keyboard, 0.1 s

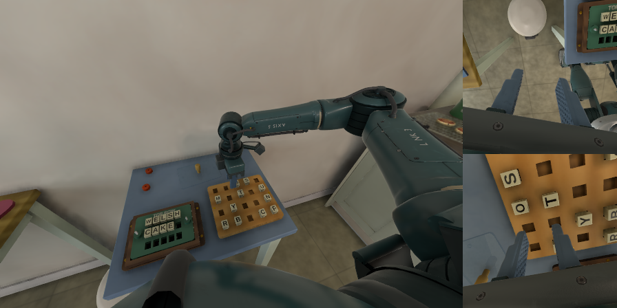R -1 413 340, 0 100 -1, 30 -1 -95, 32. L -411 212 117, -1 100 0, 100 1 -3, 44. Base. Camera 496, 0 65 76, 100 0 0

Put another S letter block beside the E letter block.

R> d16 f3 w11
